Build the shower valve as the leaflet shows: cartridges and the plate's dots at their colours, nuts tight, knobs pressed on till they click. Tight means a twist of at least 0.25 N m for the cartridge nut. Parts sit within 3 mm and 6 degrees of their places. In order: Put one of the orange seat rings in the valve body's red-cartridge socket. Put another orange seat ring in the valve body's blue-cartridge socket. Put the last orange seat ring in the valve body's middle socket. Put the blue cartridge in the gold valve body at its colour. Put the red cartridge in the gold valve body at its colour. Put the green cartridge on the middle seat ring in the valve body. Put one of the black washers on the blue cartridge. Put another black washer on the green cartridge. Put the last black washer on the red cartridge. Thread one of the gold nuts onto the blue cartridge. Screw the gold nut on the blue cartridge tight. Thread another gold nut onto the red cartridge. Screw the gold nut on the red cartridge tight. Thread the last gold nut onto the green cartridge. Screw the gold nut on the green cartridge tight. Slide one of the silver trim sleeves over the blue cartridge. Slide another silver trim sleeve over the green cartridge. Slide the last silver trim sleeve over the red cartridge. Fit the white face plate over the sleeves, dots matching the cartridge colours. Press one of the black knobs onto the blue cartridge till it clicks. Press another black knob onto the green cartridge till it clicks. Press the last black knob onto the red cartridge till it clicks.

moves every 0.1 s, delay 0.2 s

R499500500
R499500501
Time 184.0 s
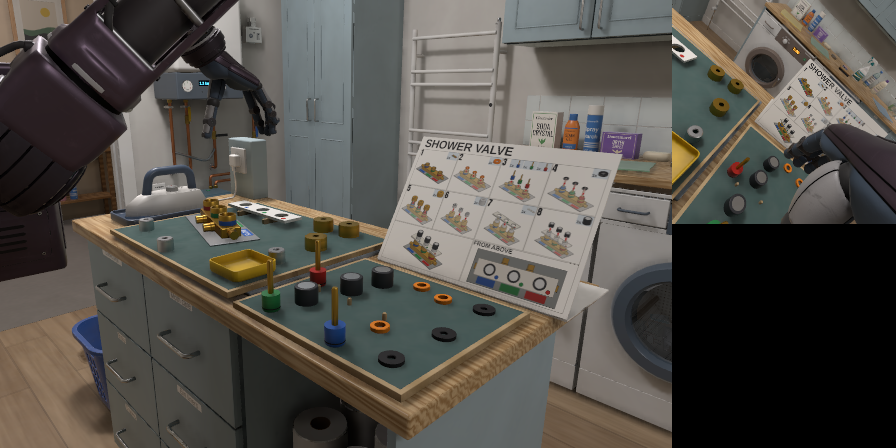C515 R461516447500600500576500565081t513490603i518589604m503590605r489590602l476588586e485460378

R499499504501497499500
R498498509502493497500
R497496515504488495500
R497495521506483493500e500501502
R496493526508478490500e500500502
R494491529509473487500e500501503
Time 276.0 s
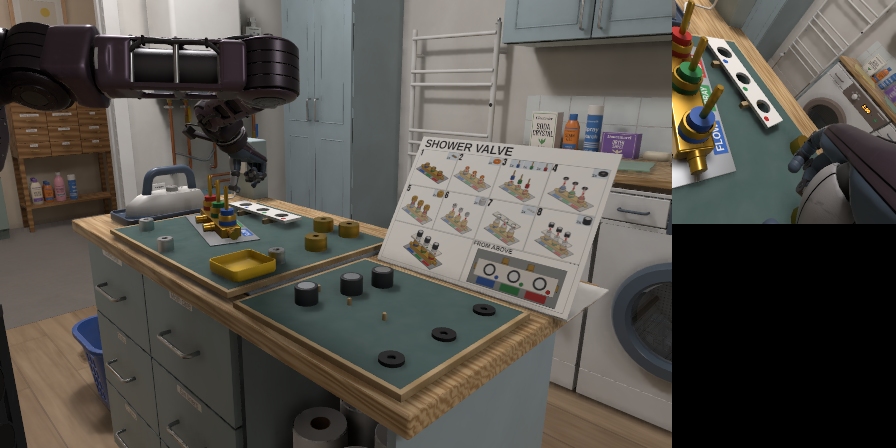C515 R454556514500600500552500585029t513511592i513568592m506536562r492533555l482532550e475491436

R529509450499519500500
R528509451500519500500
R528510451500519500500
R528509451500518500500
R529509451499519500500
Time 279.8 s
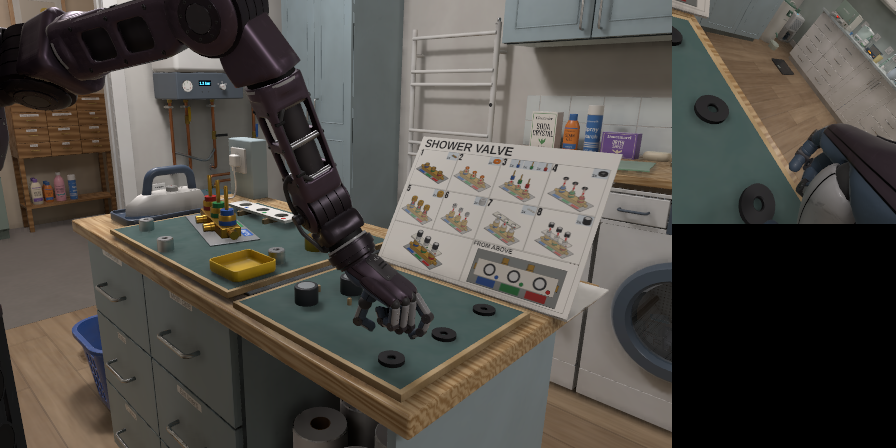C515 R519584405500600500591500459030t513510591i513569591m506537562r492533555l482533550e467482400

R499512501
R499507501
R499505501
hold
hold
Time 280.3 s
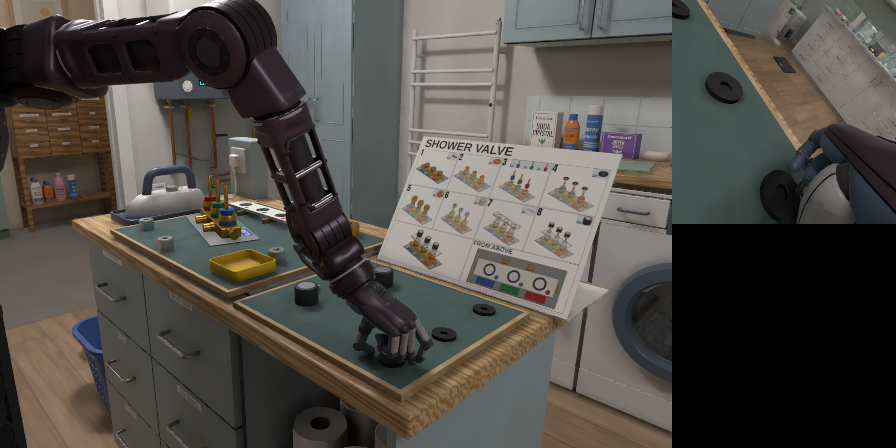C515 R519592405500600500591500459030t513510591i513569591m506537562r492533555l482533550e469488401

R499502500
Rt500504500i500494500
Rt501508500i501495500
Rt500505500i500496500m500500499r500501499l500500499
Rt500507499i500496499m500500497r500500497l501500498
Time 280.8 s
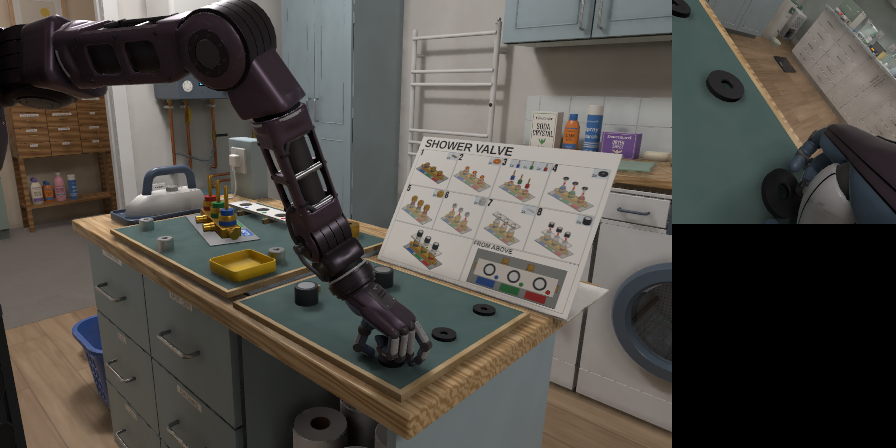C515 R519592405500600500591500459028t513511591i513566591m506537562r492533555l482533550e469488402

hold
Rm500500497r500500498l501500498
Rt500504500i500498500m500500497r500500498l500500498
Rr500500498
Rt501503500i500498500m500500497r500500498l500500498
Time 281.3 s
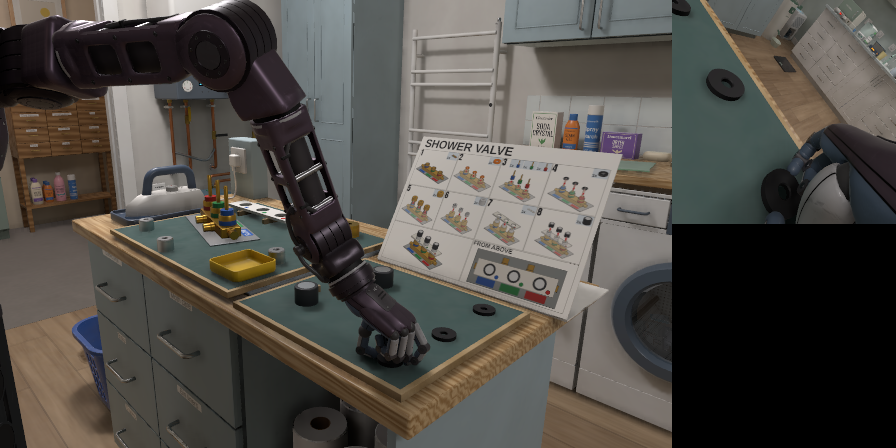C515 R519592404500600500591500459021t513516590i514562590m506537558r492534552l482533547e469488401

Rt501503500r500500498
R499500501t501504500i500497500m500500498r500501498l500501498
R499499501m500501498
R499498501
R499496501i500496500r500501499l500501499
R499493501
R498491501
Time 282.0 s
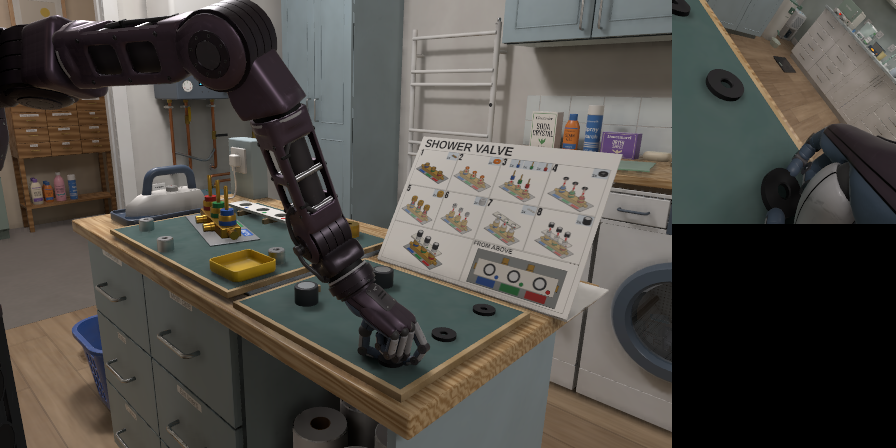C515 R519592405500600500591500459019t514518590i514562591m506538554r492534549l482534544e469488401

R498486501t500505499i501496499
R499480500
R497473503
R494469509e494476497
R490473516500497500500
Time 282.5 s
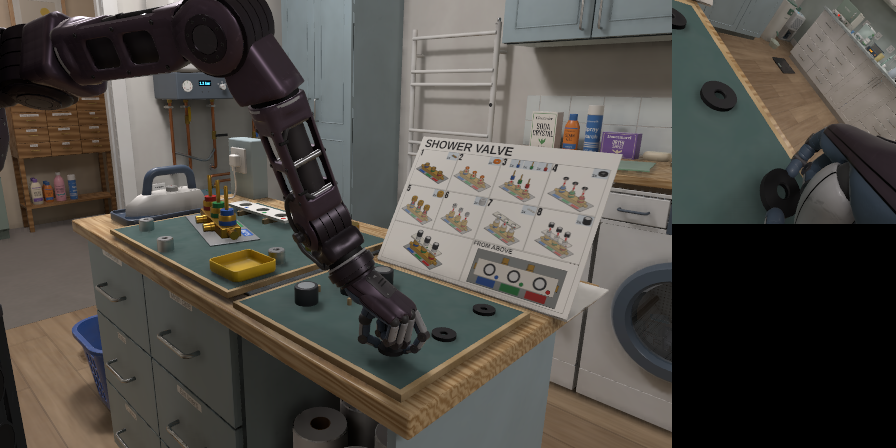C515 R519585404500600500591500459019t513518591i514561591m506538554r492535548l482535544e467481400

R487482522500492500500
R482490530500488500500
R476493539500486500500
R471492546500485500500
R468492550500484500500
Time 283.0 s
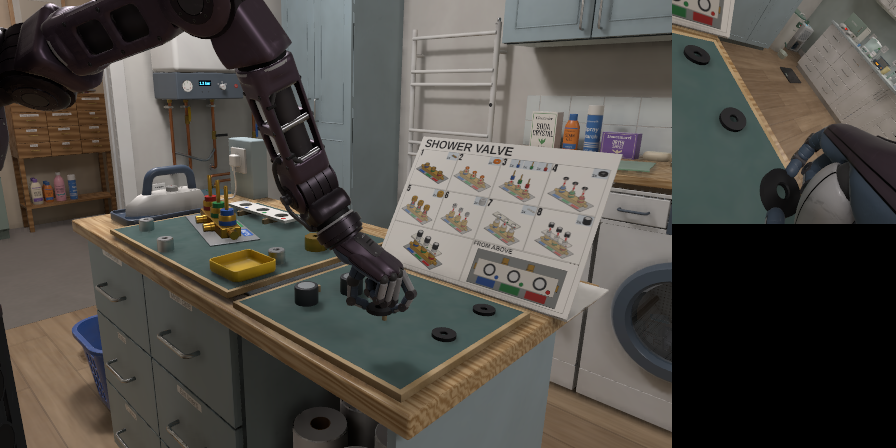C515 R511575417500600500596500472019t513518591i514561591m506538554r492535548l482535544e465473399

R468492551500484500500
R469492551500484500500
R470492551501484501500e506503512
R469492551501484501500e506505511
R469492550500484500500
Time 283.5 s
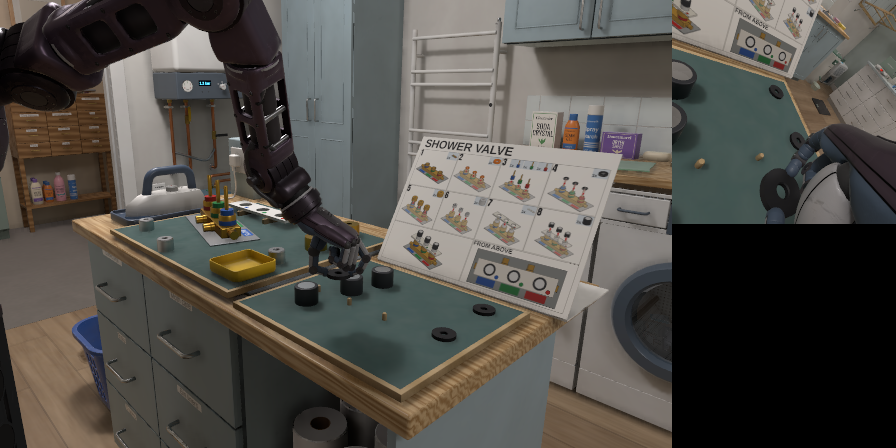C515 R498571439501600499600499497019t513518591i514561591m506538554r492535548l482535544e466472404

R468492550500484500500
R468491552500483500500
R469492551500484500500
R469492551500484500500
R468492551501484500500
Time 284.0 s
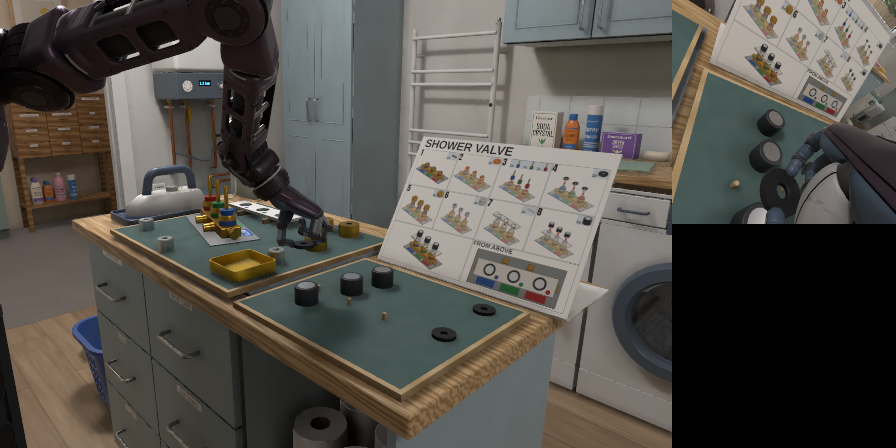C515 R483567464500600500597500525019t513518591i514561591m506538554r492535548l482535544e470476413

R469491550501484500500
R468491551500483500500
R469492550500484500500
R468492551500484500500
R469492551501484500500
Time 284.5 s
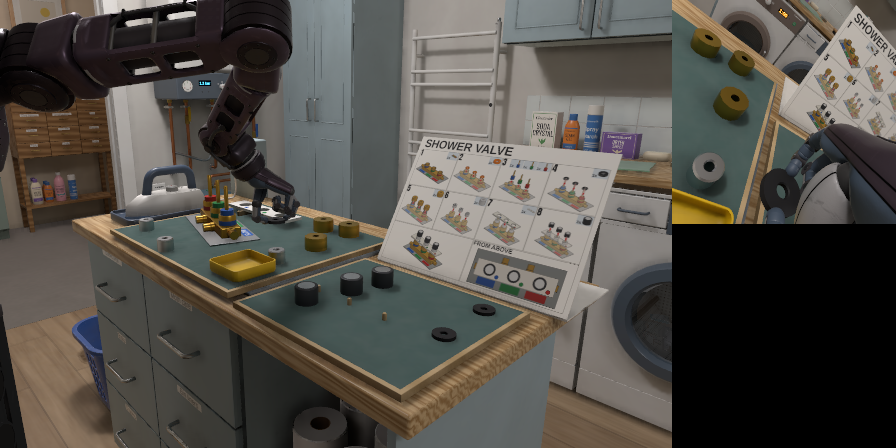C515 R468563489500600499586500550019t513518591i514561591m506538554r492535548l482535544e474485427

R468491551501483500500
R469491550500484500500
R469491550500484500500
R469492550500484500500e491520540
R468492550501484500500
